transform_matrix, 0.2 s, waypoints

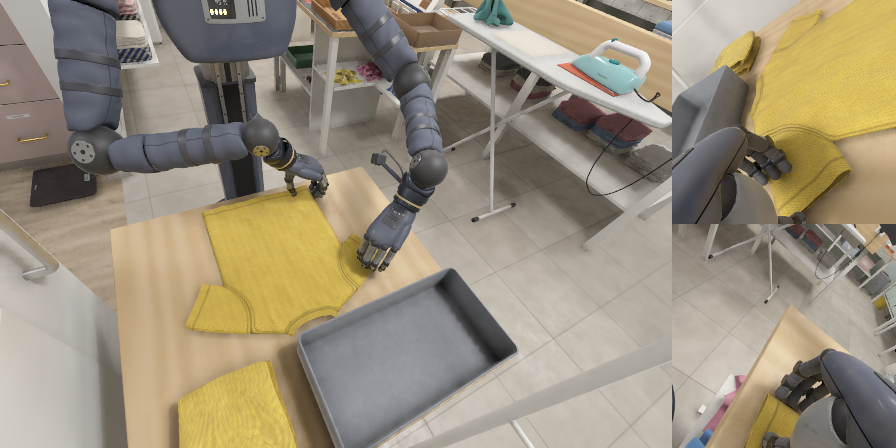R 329 76 815, 0 0 -100, -1 100 0, 36, tips 15 22 124, 21 72 125, 4 73 125, -12 73 122, -28 75 109. L 565 148 816, 0 0 -100, -43 90 0, 42, tips 15 -18 124, 21 -75 125, 4 -75 125, -12 -76 122, -28 -78 109. Base. Camera 849 -160 1389, -52 36 -77, 44 89 12
right matrix: -1.000 -0.006 0.000 0.329 -0.006 1.000 0.001 0.076 0.000 0.001 -1.000 0.815; gripper: 0.036; thumb: 0.015 0.022 0.124; index: 0.021 0.072 0.125; middle: 0.004 0.073 0.125; ring: -0.012 0.073 0.122; little: -0.028 0.075 0.109
left matrix: -0.905 -0.426 -0.002 0.565 -0.426 0.905 0.000 0.148 0.002 0.001 -1.000 0.816; gripper: 0.042; thumb: 0.015 -0.018 0.124; index: 0.021 -0.075 0.125; middle: 0.004 -0.075 0.125; ring: -0.012 -0.076 0.122; little: -0.028 -0.078 0.109
base: 0.000 0.000 0.000

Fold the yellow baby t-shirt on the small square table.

right matrix: -1.000 -0.006 0.000 0.329 -0.006 1.000 0.000 0.075 0.000 0.000 -1.000 0.812; thumb: 0.015 0.021 0.124
left matrix: -0.905 -0.426 -0.004 0.565 -0.426 0.905 0.002 0.148 0.003 0.004 -1.000 0.812; gripper: 0.043; middle: 0.004 -0.076 0.125; little: -0.027 -0.078 0.109
